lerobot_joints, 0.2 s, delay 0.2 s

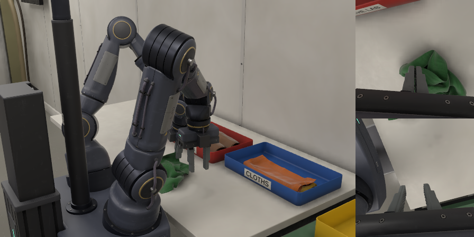R joints -3 4 24 129 -24 58 -37, 288 -140 963, 1 0 -100, 98 -21 1, 35. L joints -24 35 -2 115 -46 52 47, 396 140 871, 6 29 -95, -18 -94 -30, 2. Torso joints 482. Base. Camera -370 -1057 1504, 51 80 -33, 84 -55 -2
{"right_j1.pos": -2.8, "right_j2.pos": 4.4, "right_j3.pos": 24.3, "right_j4.pos": 129.2, "right_j5.pos": -23.5, "right_j6.pos": 58.2, "right_j7.pos": -36.5, "right_grip.pos": 31, "left_j1.pos": -24.4, "left_j2.pos": 35.0, "left_j3.pos": -1.8, "left_j4.pos": 115.2, "left_j5.pos": -45.5, "left_j6.pos": 52.2, "left_j7.pos": 47.1, "left_grip.pos": 2, "t1.pos": 481.6, "forward.pos": 0.0, "left.pos": 0.0, "turn_left.pos": 0.0}

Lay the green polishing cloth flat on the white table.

{"right_j1.pos": -9.4, "right_j2.pos": 15.3, "right_j3.pos": 31.5, "right_j4.pos": 127.5, "right_j5.pos": -28.8, "right_j6.pos": 56.0, "right_j7.pos": -23.7, "right_grip.pos": 31, "left_j1.pos": -12.5, "left_j2.pos": 28.0, "left_j3.pos": 1.8, "left_j4.pos": 116.2, "left_j5.pos": -35.2, "left_j6.pos": 46.5, "left_j7.pos": 34.7, "left_grip.pos": 3, "t1.pos": 482.1, "forward.pos": 0.0, "left.pos": 0.0, "turn_left.pos": 0.0}
